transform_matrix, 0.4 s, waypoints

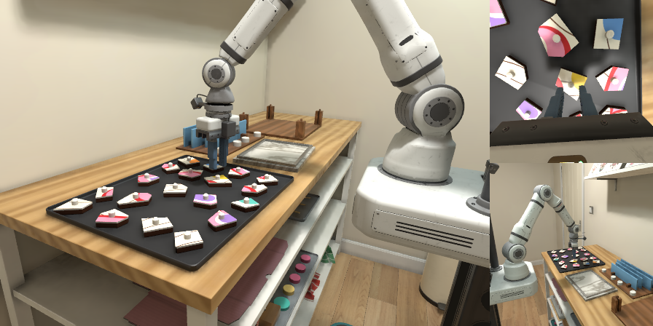R 513 181 943, 0 1 -100, -21 -98 -1, 26. Base. Camera 107 847 1200, 42 -85 -31, -89 -45 4
matrix: 0.978 -0.209 0.001 0.513 -0.209 -0.978 0.006 0.181 -0.001 -0.006 -1.000 0.943; gripper: 0.026
base: 0.000 0.000 0.000

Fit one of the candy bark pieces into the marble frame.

matrix: 0.978 -0.209 0.000 0.513 -0.209 -0.978 0.006 0.182 -0.001 -0.006 -1.000 0.912
